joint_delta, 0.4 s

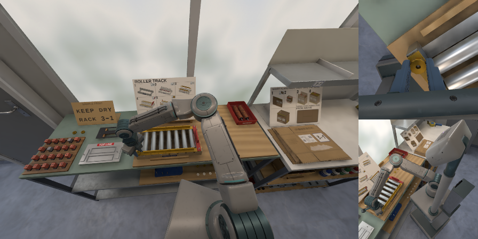R joints -26 67 74 99 -69 71 -144, 232 502 91, 0 0 -100, 99 -12 0, 24. Torso joints 584. Base. Head 18 48. Camera -1 175 734, 64 21 -74, 31 -95 0

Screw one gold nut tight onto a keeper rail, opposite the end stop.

R487470465497533471734496 B500500500
